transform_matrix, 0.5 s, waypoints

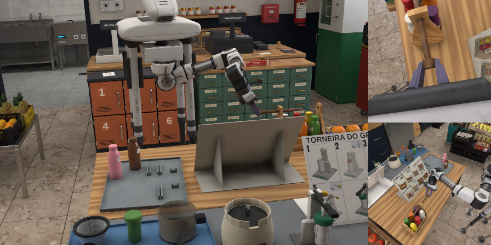R 657 356 185, 3 50 -86, 100 -7 0, 24. Base. Camera 2371 -331 776, -93 18 -33, 21 98 -4
matrix: 0.057 0.998 0.033 0.657 0.863 -0.066 0.501 0.356 0.502 0.000 -0.865 0.185; gripper: 0.024
base: 0.000 0.000 0.000

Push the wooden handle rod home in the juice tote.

matrix: 0.056 0.998 0.035 0.661 0.861 -0.066 0.505 0.423 0.506 0.002 -0.863 0.185; gripper: 0.000
